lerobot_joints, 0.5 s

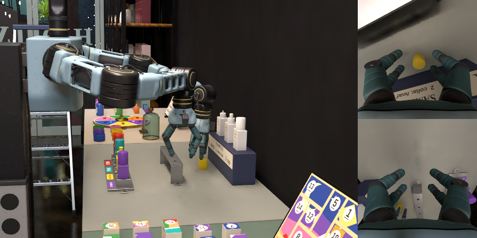R joints 74 63 -79 117 -98 90 57, 424 -239 149, 0 1 -100, -100 7 0, 48, tips 18 -32 131, 19 32 131, -19 31 131, -19 -31 131. L joints 81 6 -100 54 -89 79 117, 541 37 63, -7 3 -100, 38 93 0, 58, tips 19 37 130, 19 -37 131, -19 -37 131, -19 37 131. Torso joints 800. Base. Camera 141 -1652 523, 19 96 -19, 98 -19 2
{"right_j1.pos": 74.2, "right_j2.pos": 63.1, "right_j3.pos": -79.1, "right_j4.pos": 117.2, "right_j5.pos": -97.8, "right_j6.pos": 89.7, "right_j7.pos": 57.4, "right_grip.pos": 43, "right_thumb_x.pos": 18.5, "right_thumb_y.pos": -31.8, "right_thumb_z.pos": 131.0, "right_index_x.pos": 18.6, "right_index_y.pos": 32.0, "right_index_z.pos": 130.8, "right_middle_x.pos": -18.6, "right_middle_y.pos": 31.3, "right_middle_z.pos": 130.9, "right_ring_x.pos": -18.6, "right_ring_y.pos": -31.4, "right_ring_z.pos": 131.0, "left_j1.pos": 81.1, "left_j2.pos": 6.0, "left_j3.pos": -100.5, "left_j4.pos": 54.4, "left_j5.pos": -88.5, "left_j6.pos": 79.4, "left_j7.pos": 116.7, "left_grip.pos": 52, "left_thumb_x.pos": 18.6, "left_thumb_y.pos": 36.7, "left_thumb_z.pos": 130.4, "left_index_x.pos": 18.6, "left_index_y.pos": -37.0, "left_index_z.pos": 130.9, "left_middle_x.pos": -18.6, "left_middle_y.pos": -36.7, "left_middle_z.pos": 130.8, "left_ring_x.pos": -18.6, "left_ring_y.pos": 36.8, "left_ring_z.pos": 130.8, "t1.pos": 799.7, "forward.pos": 0.0, "left.pos": 0.0, "turn_left.pos": 0.0}

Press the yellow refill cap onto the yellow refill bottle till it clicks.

{"right_j1.pos": 74.2, "right_j2.pos": 62.7, "right_j3.pos": -79.1, "right_j4.pos": 116.9, "right_j5.pos": -97.9, "right_j6.pos": 89.7, "right_j7.pos": 57.6, "right_grip.pos": 43, "right_thumb_x.pos": 18.5, "right_thumb_y.pos": -32.3, "right_thumb_z.pos": 131.0, "right_index_x.pos": 18.6, "right_index_y.pos": 32.1, "right_index_z.pos": 130.8, "right_middle_x.pos": -18.6, "right_middle_y.pos": 31.7, "right_middle_z.pos": 130.9, "right_ring_x.pos": -18.6, "right_ring_y.pos": -31.8, "right_ring_z.pos": 131.1, "left_j1.pos": 80.6, "left_j2.pos": 5.9, "left_j3.pos": -100.6, "left_j4.pos": 53.7, "left_j5.pos": -88.6, "left_j6.pos": 79.0, "left_j7.pos": 118.0, "left_grip.pos": 46, "left_thumb_x.pos": 18.5, "left_thumb_y.pos": 31.7, "left_thumb_z.pos": 130.4, "left_index_x.pos": 18.6, "left_index_y.pos": -32.0, "left_index_z.pos": 130.9, "left_middle_x.pos": -18.6, "left_middle_y.pos": -31.7, "left_middle_z.pos": 130.8, "left_ring_x.pos": -18.6, "left_ring_y.pos": 31.8, "left_ring_z.pos": 130.8, "t1.pos": 799.6, "forward.pos": 0.0, "left.pos": 0.0, "turn_left.pos": 0.0}
